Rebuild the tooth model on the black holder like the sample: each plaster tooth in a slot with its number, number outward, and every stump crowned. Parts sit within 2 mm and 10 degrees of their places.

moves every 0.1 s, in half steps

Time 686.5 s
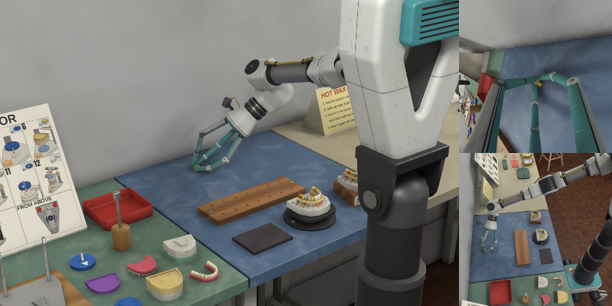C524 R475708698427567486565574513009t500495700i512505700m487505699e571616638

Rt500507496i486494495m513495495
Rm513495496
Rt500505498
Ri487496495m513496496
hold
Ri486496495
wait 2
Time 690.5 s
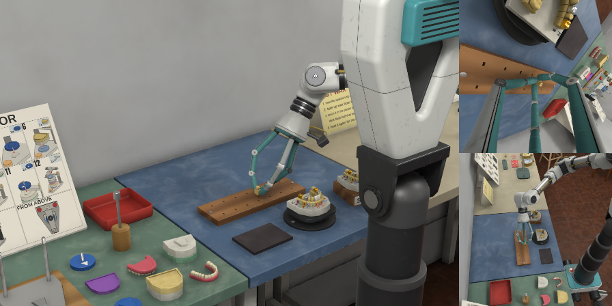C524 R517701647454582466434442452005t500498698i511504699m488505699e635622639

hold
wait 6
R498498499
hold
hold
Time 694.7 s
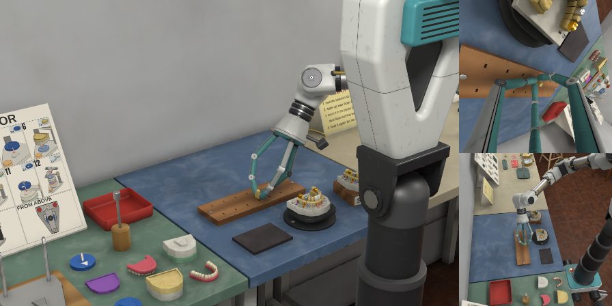C524 R517703647455581463434441452005t500498698i511505699m488505699e633622639

R501500498
R501502498
R500502497
hold
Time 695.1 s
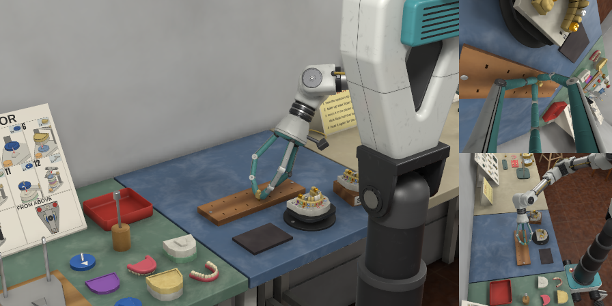C524 R517703647455581463435441452005t500498698i511505699m488505699e633622639

hold
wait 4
R500500497
R500502497
hold
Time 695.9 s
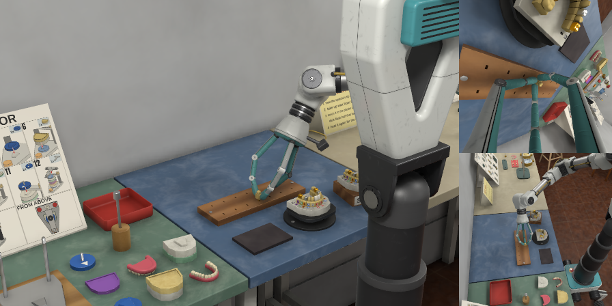C524 R517704647455581463434441452005t500498698i511505699m488505699e632623639

R500502497
R500502497
hold
hold
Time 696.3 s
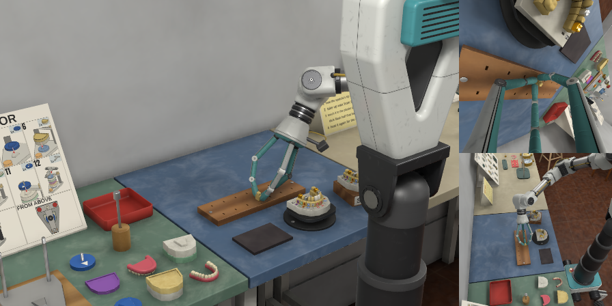C524 R517705647455581463434441452005t500498698i511505699m488505699e632623639

hold
hold
Ri492499498m508499498
R500498497i500500501m500500501
Rt500499500i501501500m499500500
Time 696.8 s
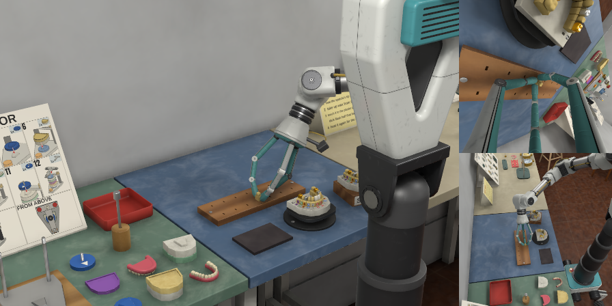C524 R517705647455581463434441452006t500498698i512505700m487505700e632623639

Rt500498500i501501499m499501499
Rt500497500i501501499m499501499
Rt500496500i502501500m498502500
Rt500484501i506504500m493505500
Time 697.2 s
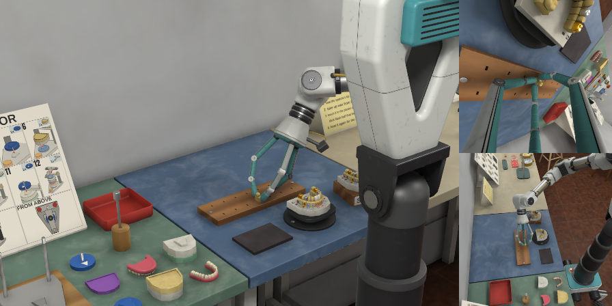C524 R517705647455581463435441452011t500496698i514506699m486506699e632623639

Rt500481501i505504500
R501500498t500480502i502503500m497503500
Rt500481503i499501500m501500500
R503504500502500497500t500481504m503499500
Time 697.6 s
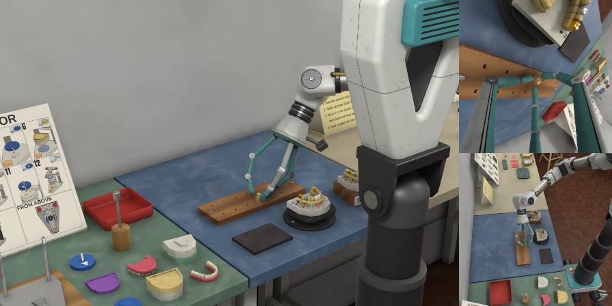C524 R517704647454581463435441452025t500486696i518510699m480511699e632623639

R503504500504500495500t500481505
R502504497508500489500t500481505
R501502496513500482500t500480505
R499500494519500474500t500480505
